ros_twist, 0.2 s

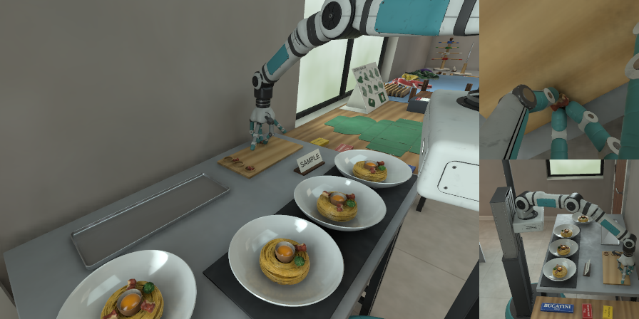R 690 -325 22, 0 0 -100, 99 -15 0, 14, tips 0 -14 148, 110 -36 132, 9 13 147, -9 12 148, -113 -37 129. Base. Camera 201 557 456, 51 -73 -46, -83 -56 -3

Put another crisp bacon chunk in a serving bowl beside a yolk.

twist: {linear: {x: 0.000, y: 0.000, z: 0.000}, angular: {x: 0.00, y: 0.00, z: 0.00}}
gripper: {position: 0.000}
thumb: {thumb_x: 0.000, thumb_y: -0.001, thumb_z: -0.006}
index: {index_x: -0.008, index_y: 0.003, index_z: 0.008}
middle: {middle_x: 0.005, middle_y: 0.004, middle_z: -0.005}
ring: {ring_x: 0.000, ring_y: -0.001, ring_z: -0.006}
little: {little_x: 0.005, little_y: 0.003, little_z: 0.005}
cmd_vel: {linear: {x: 0.000, y: 0.000}, angular: {z: 0.00}}
